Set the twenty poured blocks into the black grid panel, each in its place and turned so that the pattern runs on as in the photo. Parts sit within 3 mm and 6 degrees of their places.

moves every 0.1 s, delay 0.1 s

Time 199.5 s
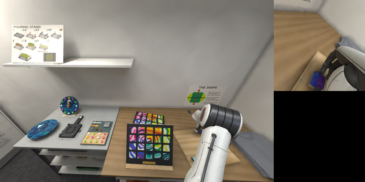C530 R651694391500600500598500521027t523533654i523601657m509562605r486557594l470556584e576564312

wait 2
Rt501506500i501495500
hold
Rt501505500i501495500
Rt500500499i500498499
Rt500504498i500495497m500500497r500500497l500500498
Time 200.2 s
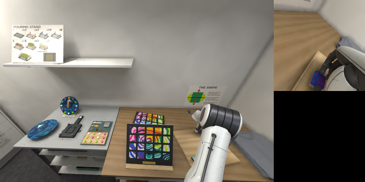C530 R651694391500600500598500521022t524537655i524597657m509562605r486557594l470556584e576564312

Rt500507497i501492496m500499495r500500496l501500496
R499496499t500509497i501492497r500500496
R499492499t501510497i502491497m500500495r500500496l501501496
R496487499i501491497m500500495r500500496l501501496
R490484500500501500500m500500496r500500496
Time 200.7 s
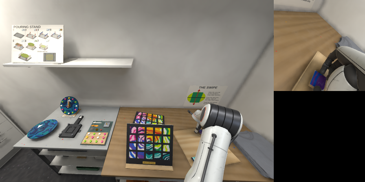C530 R651692390500600500598500521022t524536655i524597656m509561598r486557588l470556579e575563311

R479483502500502500500m500500496r500501496l500501497
R468484502499503501500m500500496r499501496l500501497
R458485503499504501500
R451486504499504501500m500501497r499501497l500501497
R447490504499504501500
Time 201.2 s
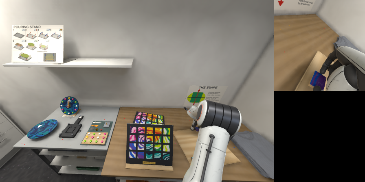C530 R638684392500600500599500517021t524536655i524597656m509561592r486558583l470558575e567557309

R446495504499505502500m500502498r500502498l500501498
R446499504499505502500
R445500504499504502500
R446499504499504502500m500501499r499502499
R447500503499505502500
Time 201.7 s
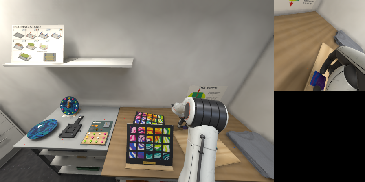C530 R609682394499600499600501508023t524536655i524597656m509563590r486560580l469559572e555553309

R446501504499505502500
R446500504500504502500
R446500504500504502500
R446500504499505502500
R446500504499505502500
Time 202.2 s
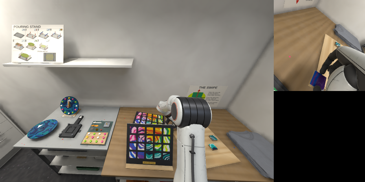C530 R577682397497600499600503498023t524536655i524597656m509564589r485561580l469559572e541554311

R447500504499504502500
R447500504499504503500
R447500504500505502500
R446500504500505502500
R446500504499504502500
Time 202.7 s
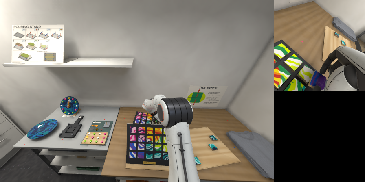C530 R549682399496600499599504489023t524536655i524597656m509564589r485561580l469559572e530558315

R446500504499504502500
R446500504500505502500
R452503504500505502500
R458507503500504503500
R468510502
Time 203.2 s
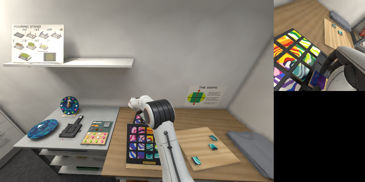C530 R521683401495600499598505480023t524536655i524597656m509564589r485561580l469559572e519565320

R478508501500501502500
R488505501500501501500
hold
hold
R501499499
